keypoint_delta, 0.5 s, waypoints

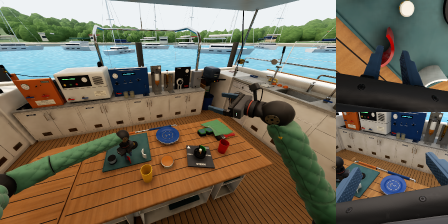R 239 244 479, -63 16 76, 72 -26 65, 110. L -304 748 543, 0 100 0, 58 0 81, 30. Camera 812, 0 54 84, 100 0 0

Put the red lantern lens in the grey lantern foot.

R500500499499499500499499500 L500514499483499477518499526
